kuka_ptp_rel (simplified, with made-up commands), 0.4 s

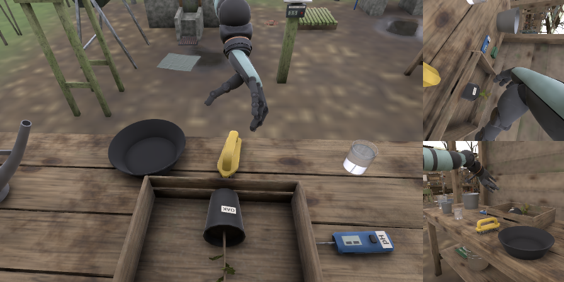R joints -6 22 79 -2 -46 -72, 675 52 248, 62 -50 -61, 52 84 -15, 96, tips 15 -14 121, 26 109 121, 5 112 121, -17 114 117, -41 109 98. Torso joints 526. Base. Camera 1127 55 624, -69 -7 -72, -7 100 -4

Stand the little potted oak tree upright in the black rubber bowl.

PTP_REL {A1 1.69, A2 16.66, A3 -26.75, A4 -5.57, A5 8.10, A6 -18.20}
SET_middle({middle_x 0.0, middle_y -1.2, middle_z 0.2})
